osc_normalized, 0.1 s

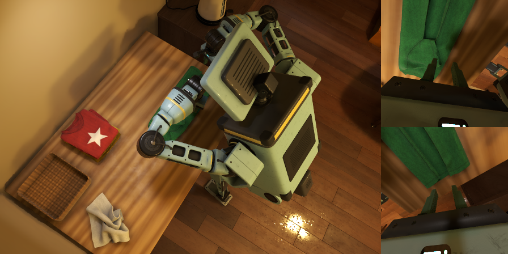R 463 -149 103, -1 -1 -100, 96 -26 0, 36. L 382 100 112, 0 0 -100, -97 -25 0, 35. Base. Camera 118 674 1412, 15 -35 -92, -79 -60 10

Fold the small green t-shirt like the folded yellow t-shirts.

[0.000, 0.000, 0.000, 0.000, 0.000, 0.000, 0.35, 0.000, 0.000, 0.000, 0.000, 0.000, 0.000, 0.36, -0.009, 0.036, -0.074]
